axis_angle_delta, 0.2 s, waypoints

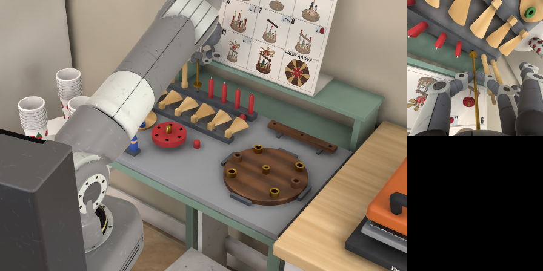R 887 81 152, 37 19 -91, -28 95 9, 1, tips 0 -14 176, 30 103 173, 0 10 178, -30 100 174. Camera -658 -502 1095, 76 28 -59, 35 -94 2

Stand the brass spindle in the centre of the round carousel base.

position: -1.8 -0.9 1.1; rotation: -0.01 0.12 -0.99 4.4; gripper: 0.0; thumb: 0.0 0.9 -0.4; index: 0.0 -0.2 0.1; middle: 0.0 -1.5 -0.7; ring: 0.0 -0.3 0.1
